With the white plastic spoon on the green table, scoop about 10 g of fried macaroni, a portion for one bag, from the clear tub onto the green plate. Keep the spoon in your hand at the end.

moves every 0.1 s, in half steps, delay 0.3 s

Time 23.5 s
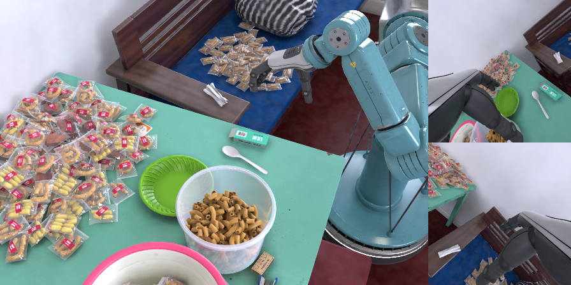C549 R525700576500600500408500539096t515488623i521606624m504606625e592669623 L538687451500600500592500461096t515512623i521394624m504394625e598688406

hold
Lm500502500
Li498500500m500519499
Li496500500m500544485
Li495500500m501555462
Lm502541456
Li498500500m502517469
Lm501504487
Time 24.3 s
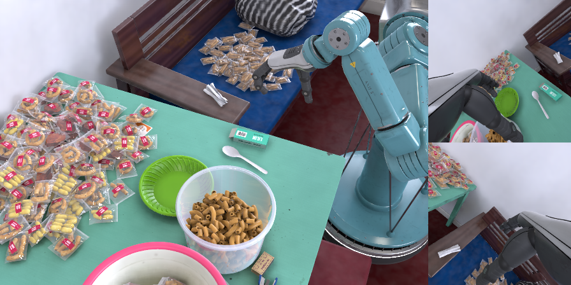C549 R525700576500600500408500539096t515488623i521606624m504606625e592669623 L538687451500600500592500461086t515512623i518395624m504428617e598688406

Lm500501494
Li500501500m500500496
L499512502500510500500t500494501i500506501m500500497
L499534504500526500500t500489501i499511501
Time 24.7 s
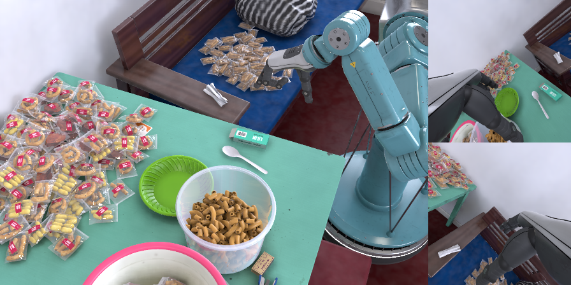C549 R525700576500600500408500539096t515488623i521606624m504606625e592669623 L538687451500600500592500461072t515512623i516395624m506456578e598688406

L498548506500536500500t500488501i499514498
L498550506500538500500t500489499i500514492
L497550508498540499500t500489493i500513485
L497550508498540499500t500488485i501511485
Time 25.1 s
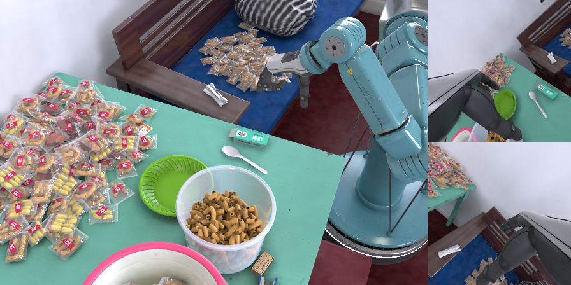C549 R525700576500600500408500539096t515488623i521606624m504606625e592669623 L538690452500600500588500453062t515506624i515401625m506456575e600689406

L498552506500538500500t500489484i501510491e501522504
L500552506500538500500t501491489i502510497e503522503
L497550508500540500500t501488495i501510500
L497550508500540500500t501490498i501505500
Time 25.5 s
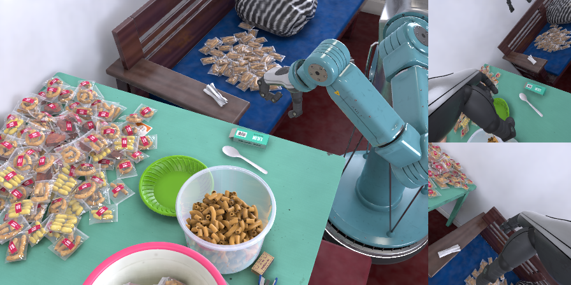C549 R525700576500600500408500539096t515488623i521606624m504606625e592669623 L537702453500600499569499427034t516488614i516422609m506456575e603693406

L499552508498538499500i500501499
L497550508497538501500t500498499i501505498m500500498
L497550508499540502500t500504500i500503500m500500499
L498550506500540500500t500499500
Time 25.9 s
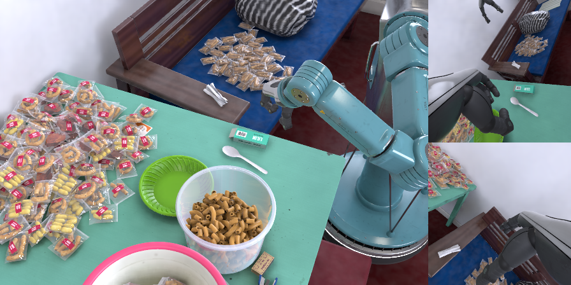C549 R526700576500600500408500539096t515488623i521606624m504606625e592669623 L537711454500600499548499412018t517477607i517432608m506456575e603696407

L498550506498538499500t501497500m500500501
L497550508498538499500
L499550508500540500500t500496499i501505498m500500499
L499550508500540500500t500499500i500499500m500500501e474480502
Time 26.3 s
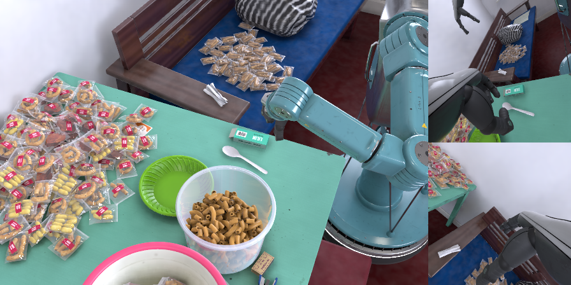C549 R525700576500600500408500539096t515488623i521606624m504606625e592669623 L536723456499600498518498402015t517475606i517435608m506456573e600696407

L497550508498538499500i500499500m500500501e469480504
L497552508498538499500m500500501e466490507
L498550506499540502500e465492509
L498550506499540502500
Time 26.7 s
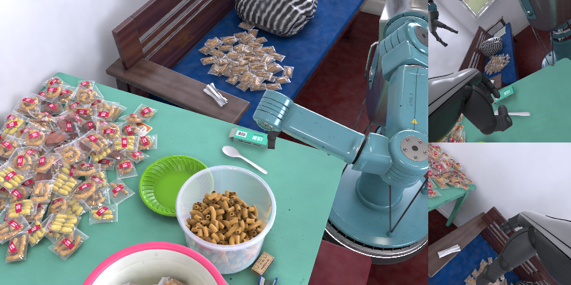C549 R525700576500600500408500539096t515488623i521606624m504606625e592669623 L536734458499600498489497401010t517471606i518436607m506457574e595693408

L497550508498538499500
L499550508498538499500
L500550506500540500500
L497550508500540500500
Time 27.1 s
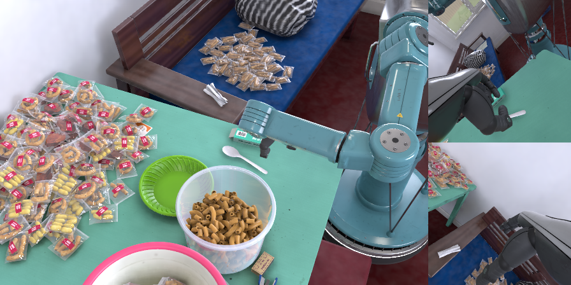C549 R525700576500600500408500539096t515488623i521606624m504606625e592669623 L535745459498600497462497408011t517472606i518435607m506457575e588690409

L498538506500528500500
L499518502499512502500
hold
hold
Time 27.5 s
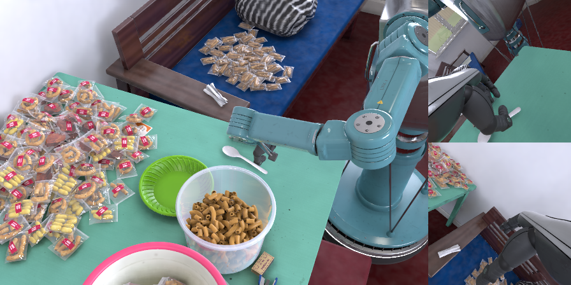C549 R525700576500600500408500539096t515488623i521606624m504606625e592669623 L535755461498600497437497422011t517472606i518435607m506457575e577684413

L499500502500500500500
hold
L500506500
L499532497
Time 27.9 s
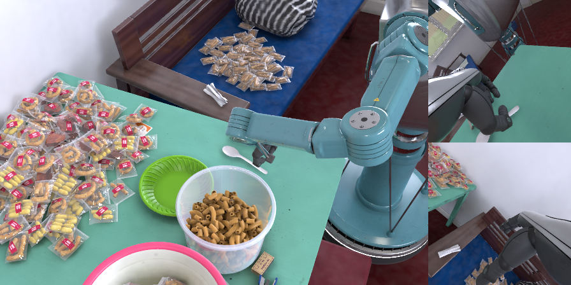C549 R525700576500600500408500539096t515488623i521606624m504606625e592669623 L535757461497600497435496424011t517472606i518435607m506457575e575683414

L497556497
L497560497
L498550499500502500500e468486521
L498536499e473488518
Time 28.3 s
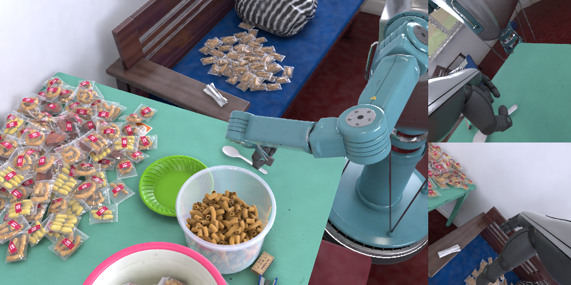C549 R525700576500600500408500539096t515488623i521606624m504606625e592669623 L535759461497600497435496424011t517472606i518435607m506457575e574683415

L498524499e483492513
Le494498504
hold
hold
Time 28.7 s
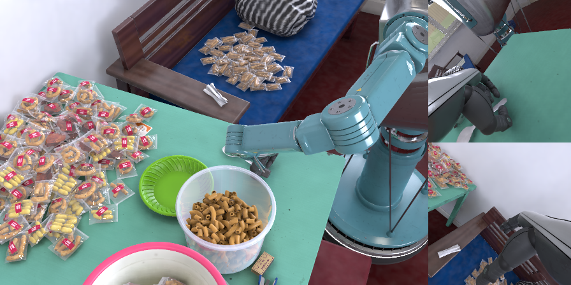C549 R525700576500600500408500539096t515488623i521606624m504606625e592669623 L534771460498600497435496424011t517472606i518435607m506457575e567680419

Li499499501
L500506500
L500508500
Li499498502
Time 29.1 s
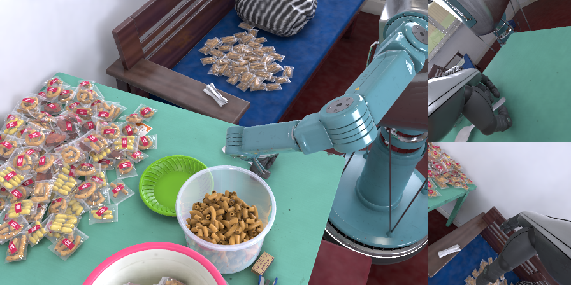C549 R525700576500600500408500539096t515488623i521606624m504606625e592669623 L534771460498600497435496424011t517472606i518435607m506457575e566680420

hold
Li499497503
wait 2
L499506497t500495500i500503502
L499504497
Li500504501
L499506497t500498500i500505500
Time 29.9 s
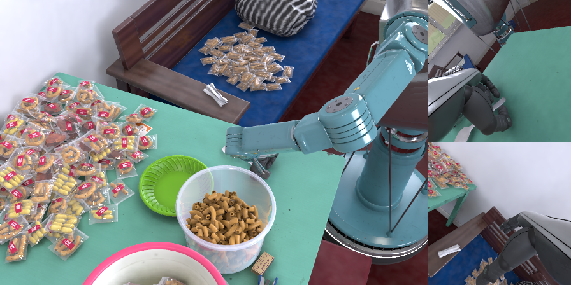C549 R526700576500600500408500539096t515488623i521606624m504606625e592669623 L534771461498600498434497425011t517472606i518436606m506457574e566680420

Lt500498500
Lt500498500i500504501
Lt500498500i500504501
Lt500498500i500504501
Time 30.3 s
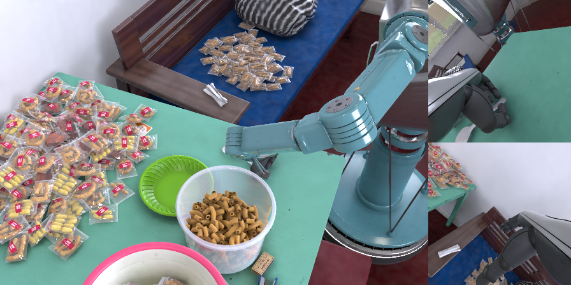C549 R525700576500600500408500539096t515488623i521606624m504606625e592669623 L534771461498600498435497424005t517467606i518438607m506457574e566680420

Lt500497500i500504501
Lt500501500i500499501
L499498497t500500498i500501499m500500499
L499492497t501499498i501503498m500500497
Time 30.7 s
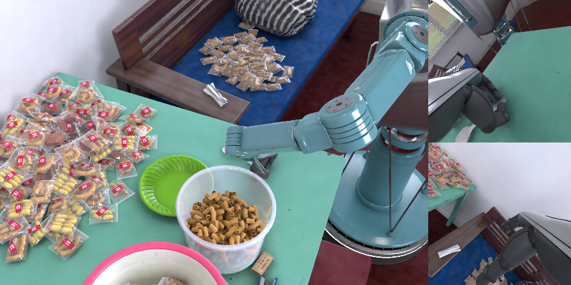C549 R526700576500600500408500539096t515488623i521606624m504606625e592669623 L534771461498600498435497424000t517464606i519443607m506457574e566680420

L501482498t501497498i501504498
L502474501m500500497
L501460503t500495499i500504499m500500497
L499446502t500495498m500500497
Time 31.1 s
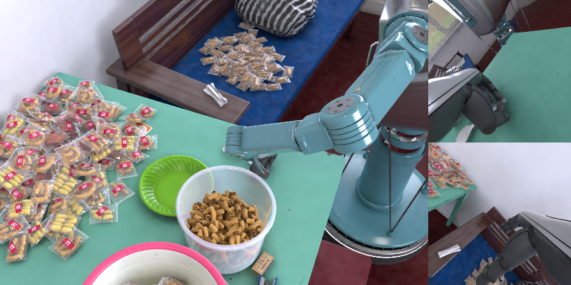C549 R525700576500600500408500539096t515488623i521606624m504606625e592669623 L534770460498600497435496424000t518464605i519444607m506457573e567680420

L499436502t500495498i501505498m500500497
L499438502m500500497
L500462500
L500488500m500500497
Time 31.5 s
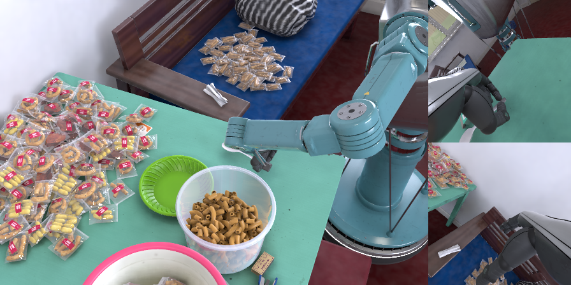C549 R525700576500600500408500539096t515488623i521606624m504606625e592669623 L534762461497600497435496424000t518464606i519444608m506456569e571681416

hold
hold
Lm500499498
L504492501501492496500t501490495i501510494m500499499
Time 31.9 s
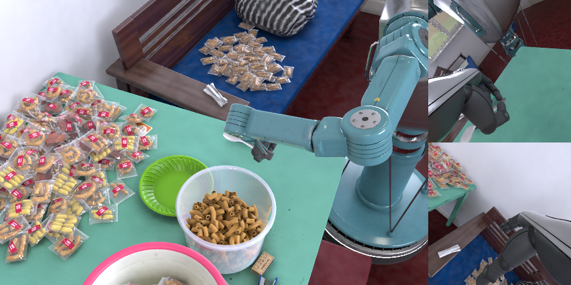C549 R525700576500600500408500539096t515488623i521606624m504606625e592669623 L534754461497600497435496424000t518464606i519444608m506456566e575683414

L511478504505478491500m500499501
L517468506509468486500t501489494i502511493m500500502
L517464506510466484500t501488494
L515462507508466482500t501489494
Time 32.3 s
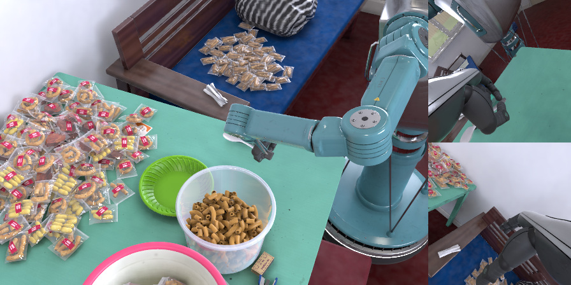C549 R525700576500600500408500539096t515488623i521606624m504606625e592669623 L534754461498600497435496424000t518464606i519444608m506456564e575683414

L512462508508466484500t502492496i496507495m500500501
L509460510510464484500t502495498i493503498m500500502
L508460509510464484500t502498499i494502499m500501503
L503460509510466484500
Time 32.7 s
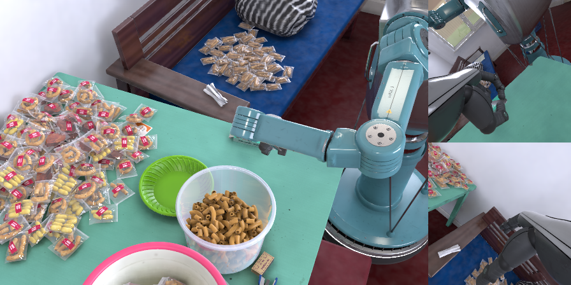C549 R525700576500600500408500539096t515488623i521606624m504606625e592669623 L538746462509599504456508410000t516463606i526447607m506456565e583690411

L501458509510466484500
L499456508510466482500t501497498i501504497m500500502
L495458509510464484500t500497498
L493458508510464484500
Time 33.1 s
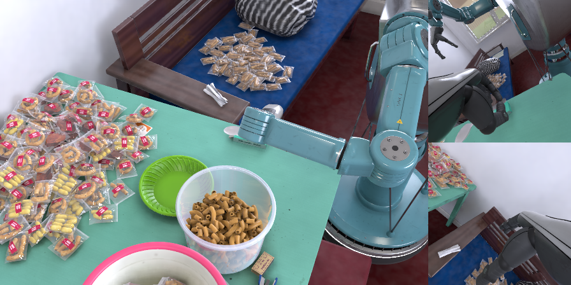C549 R525700576500600500408500539096t515488623i521606624m504606625e592669623 L540737465518597514482517403000t517464606i519444609m506457568e589696410

L491456508510466484500e516506497
L487456506510466484500e514500496
L484456505510466484500
L482456502510464484500
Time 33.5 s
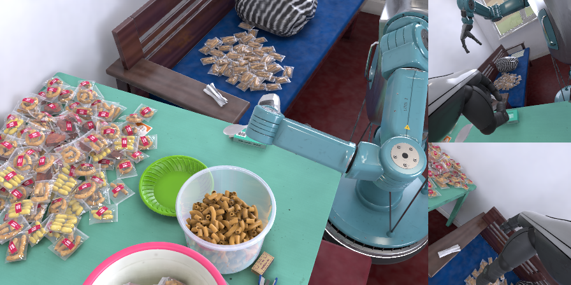C549 R525700576500600500408500539096t515488623i521606624m504606625e592669623 L540728467524594526510525404000t517464606i519445608m506457570e594700409

L480456502510464484500
L477458499510466484500
L474460495510466484500
L473460491510464484500
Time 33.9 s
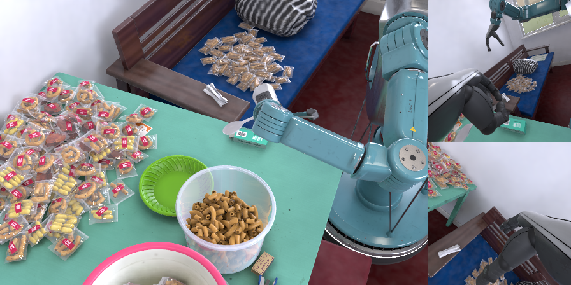C549 R525700576500600500408500539096t515488623i521606624m504606625e592669623 L537718469526588539537528411000t517464606i519445608m506457570e596700409

L471462486510464484500
L469466479510466484500
L467468472510466484500
L466472463510466484500e508492496
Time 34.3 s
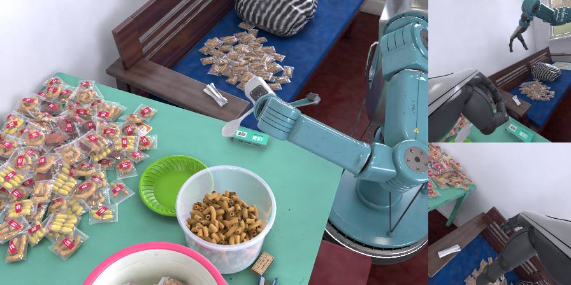C549 R525700576500600500408500539096t515488623i521606624m504606625e592669623 L531709468524582551561528426000t517464606i519445608m506457570e597701409

L463476454509464486500e508490496
L460484442507464485500
L462490432508466484500
L460500430510466484500
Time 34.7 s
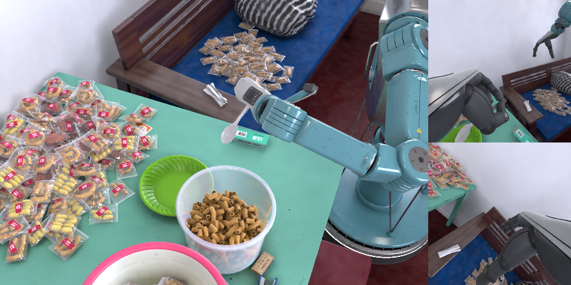C549 R525700576500600500408500539096t515488623i521606624m504606625e592669623 L524702463520576562580524446000t517464606i519445608m506457570e598700408

L460510432510464484500
L460532442507464485500
L462558456507466485500e511500498
L465578471506470487500
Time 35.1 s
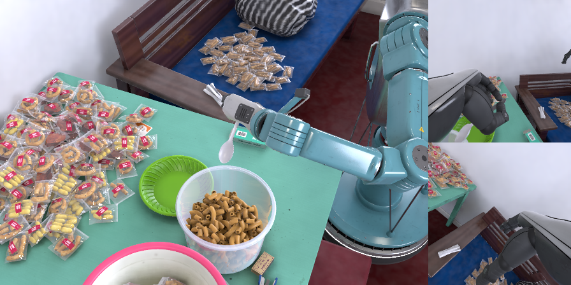C549 R525700576500600500408500539096t515488623i521606624m504606625e592669623 L516700450511570571594517469000t517464606i519445608m506457570e599699408

L473588485506476489500
L483580488503482492500
L492562478
L498544468
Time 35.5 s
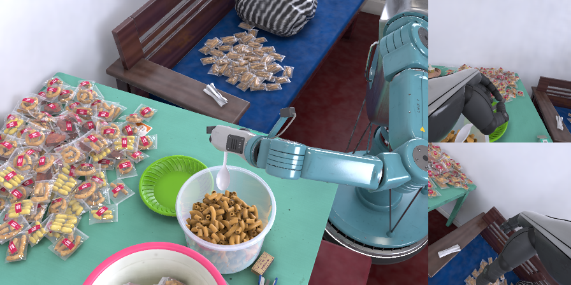C549 R525700576500600500408500539096t515488623i521606624m504606625e592669623 L508708441502565576599508491000t517464606i519445608m506457570e600699408

L500538462497500501500
L501536466494500500500
L501532473488498498500
L501530479484500499500e503488497
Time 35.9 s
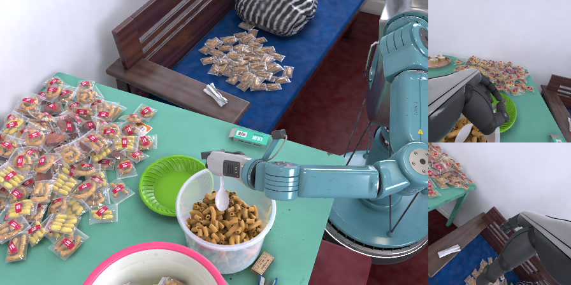C549 R525700576500600500408500539096t515488623i521606624m504606625e592669623 L505724436497563577600504501000t517464606i519445608m506457570e601703409

L501532484479500499500
L500532487475500500500
L501530492469500498500
L500528494466500499500
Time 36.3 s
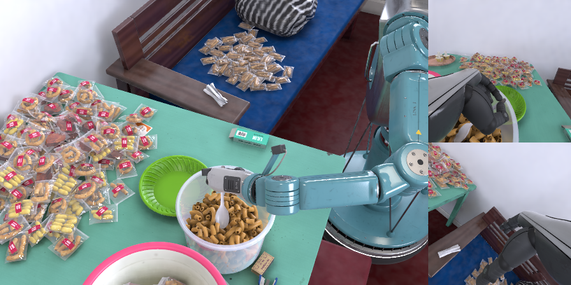C549 R525700576500600500408500539096t515488623i521606624m504606625e592669623 L505731429497569572600503501000t517464606i519445608m506457570e601703409

L499526496465500499500
L502522494463500498500
L502518494463500498500
L499514496465500499500e501492498
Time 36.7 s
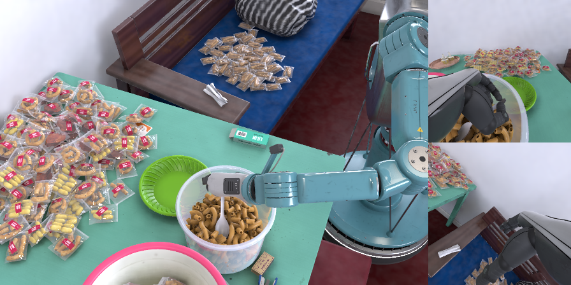C549 R525700576500600500408500539096t515488623i521606624m504606625e592669623 L505738427497583556600503501000t516464606i519445608m506457570e602700408

L499514496465500499500e500500500
L499512496463500498500e497504501
L501512496463500498500e496500501
L499502496468500500500
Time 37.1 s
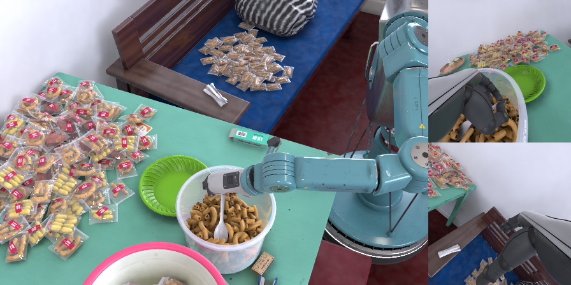C549 R525700576500600500408500539096t515488623i521606624m504606625e592669623 L506743425499594533600501500000t516464606i519445608m506457570e602697407

L501488496475500498500
L502470501485500499500
L502456507496500501500
L501448515503500499500
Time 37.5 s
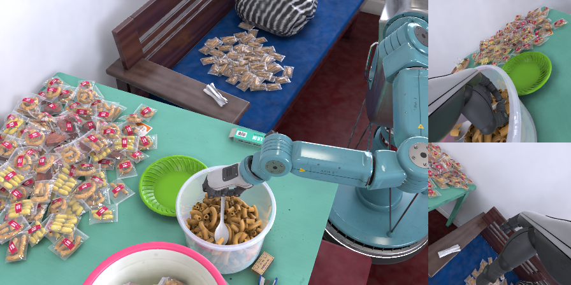C549 R525700576500600500408500539096t515488623i521606624m504606625e592669623 L506745423499600508600501500000t516464606i519445608m506457570e602697407

L497446527506500500500
L494452536
L497464541496500499500
L498474544488500498500
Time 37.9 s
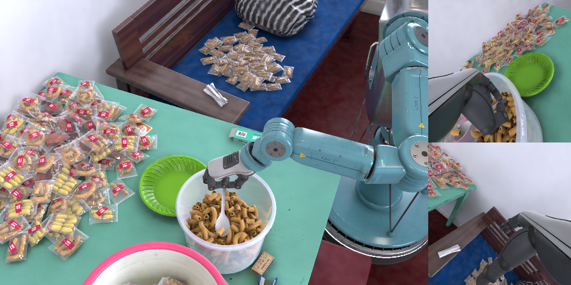C549 R525700576500600500408500539096t515488623i521606624m504606625e592669623 L506737424500600502600500500000t516464606i519445608m506457570e601696407

L498478544485500499500
L497484535487500500500
hold
L501500504
